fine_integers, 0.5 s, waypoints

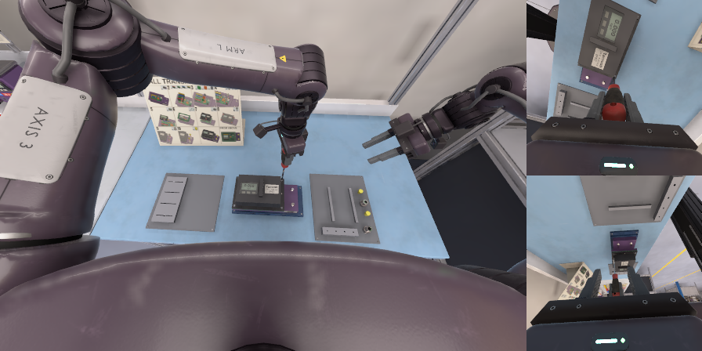R 447 -326 263, 0 67 -75, -100 0 1, 48. L 455 -76 229, 0 0 -100, 98 22 0, 33. Base. Head 0 60. Camera 123 -4 692, 49 0 -87, 0 -100 0
44671,-32628,26264,-17924,18043,6925,4752,45497,-7616,22851,19582,24508,-23,3273,0,0,0,14,10511

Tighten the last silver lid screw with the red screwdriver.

44683,-32604,26269,-17921,18056,6893,4752,45531,-7574,22138,10455,29576,39,0,30,-26,-1,16,10510
